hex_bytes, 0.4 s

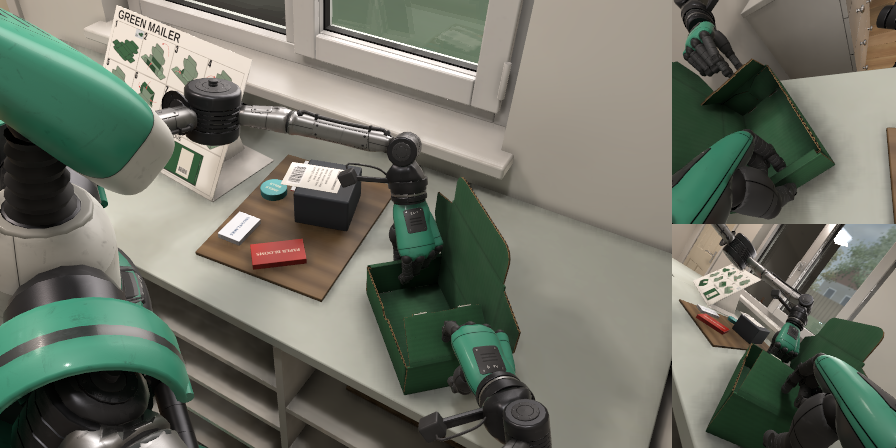R 174 747 556, -11 85 52, -10 -53 84, 31, tips 15 14 124, 15 76 125, 6 43 74, -10 40 67, -22 39 60. L 124 794 777, -4 99 15, -26 -15 95, 0, tips 17 -40 123, 17 -59 122, 6 -46 62, -10 -43 56, -22 -42 51. Base. Camera 1618, 1 66 75, 100 -1 0

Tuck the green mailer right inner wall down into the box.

7ED8609068F97E673DA458008008007FB80E806800800800800800800800800800800800800800800800FFF800800800800800800800800800800800800800800800800800800
